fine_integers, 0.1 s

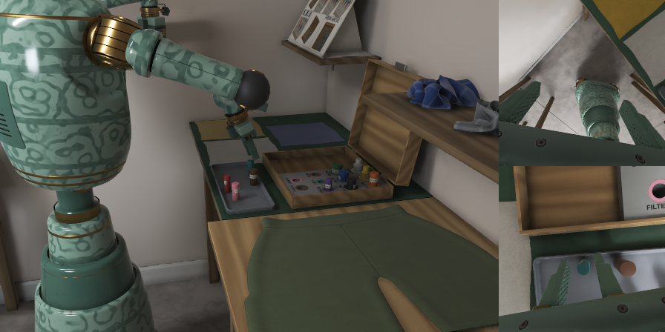R 475 -242 82, 32 -16 -94, -44 -90 0, 34. L 492 270 339, 0 0 -100, 0 -100 0, 110. Base. Camera -556 -1243 630, 66 65 -38, 70 -72 -1
47510,-24218,8151,29349,-6781,5360,3425,49212,26957,33949,31414,16,-6,11000,0,0,0

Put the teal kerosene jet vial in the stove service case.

47005,-23956,6204,29372,-6786,5352,3425,49218,26931,33948,31412,17,0,11000,15,-4,-1
